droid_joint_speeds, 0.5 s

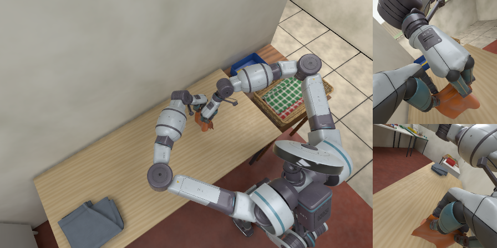R joints 137 33 -105 105 118 -48 -28, 651 66 206, 0 0 -100, 0 100 0, 0, tips 21 47 154, 28 67 155, 9 66 156. L joints 131 42 -98 94 122 -60 -46, 744 67 207, 1 0 -100, 0 100 0, 0, tips 22 -46 154, 28 -66 155, 3 -61 154. Torso joints 380. Base. Camera 170 509 1500, 37 -22 -90, -57 -82 -4

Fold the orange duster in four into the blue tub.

[0.00, 0.00, 0.00, 0.00, 0.00, 0.00, 0.00, 1.00, 0.000, 0.000, 0.000, 0.000, 0.000, 0.000, 0.000, 0.000, 0.000, 0.00, 0.00, 0.00, 0.00, 0.00, 0.00, 0.00, 1.00, 0.000, 0.000, 0.000, 0.000, 0.000, 0.000, 0.000, 0.000, 0.000, 0.000, 0.010, -0.179, 0.000]
